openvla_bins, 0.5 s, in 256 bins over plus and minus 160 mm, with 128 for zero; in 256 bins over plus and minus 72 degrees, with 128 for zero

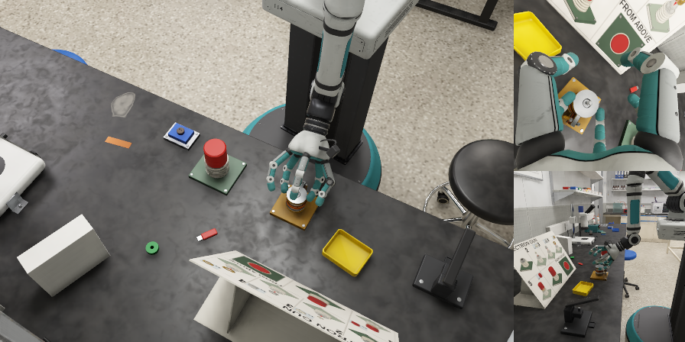R 95 52 1209, -28 96 6, -85 -28 45, 101, tips 0 -61 147, 58 -19 146, 36 49 146, -31 45 147, -48 -18 147. Base. Camera 1153, -1 -54 -84

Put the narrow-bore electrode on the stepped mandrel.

121 115 104 131 123 128 162 128 129 128 128 128 128 128 127 128 127 129 128 127 128 128 128 128 128
